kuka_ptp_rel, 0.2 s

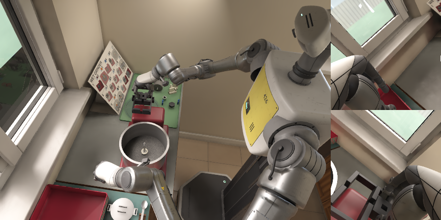R joints 25 38 -32 129 21 -95 49, 573 -210 305, 1 0 -100, 100 7 1, 26, tips 15 29 134, 26 71 135, 7 72 135, -11 47 60. L joints 32 57 -51 119 25 -55 52, 632 222 272, 17 -6 -98, -93 34 -18, 14, tips 15 -29 134, 16 -72 136, 7 -47 80, -11 -43 71. Torso joints 900. Base. Camera 433 550 1101, 2 -65 -76, -99 -12 8

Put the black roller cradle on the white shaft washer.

R: PTP_REL {A1 3.31, A2 -5.65, A3 -5.57, A4 0.44, A5 -4.46, A6 -5.39, A7 3.78}
R: GRIP(11.4)
L: GRIP(13.9)
